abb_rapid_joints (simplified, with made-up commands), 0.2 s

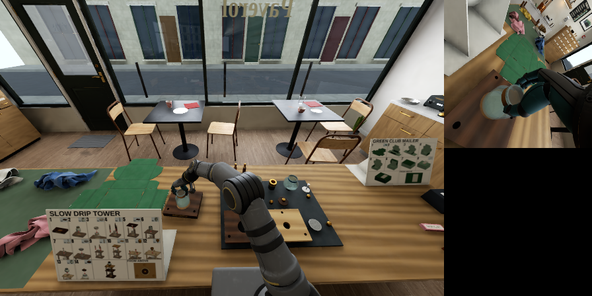R joints -26 51 8 74 37 37 -77, 492 365 917, 0 0 -100, 17 99 0, 41, tips 13 13 105, 20 66 105, 5 67 105. Torso joints 589. Base. Head -1 38. Camera 27 159 1575, 79 -1 -61, -1 -100 0
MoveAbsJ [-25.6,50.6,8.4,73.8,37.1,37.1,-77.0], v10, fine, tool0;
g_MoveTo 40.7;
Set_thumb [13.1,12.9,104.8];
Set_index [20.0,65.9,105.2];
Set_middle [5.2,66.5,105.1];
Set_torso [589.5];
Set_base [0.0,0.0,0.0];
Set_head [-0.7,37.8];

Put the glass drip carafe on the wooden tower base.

MoveAbsJ [-25.9,51.0,8.5,73.2,37.0,37.0,-76.9], v20, fine, tool0;
g_MoveTo 25.8;
Set_thumb [14.7,34.7,100.6];
Set_index [19.0,55.6,104.3];
Set_middle [5.1,55.2,102.2];
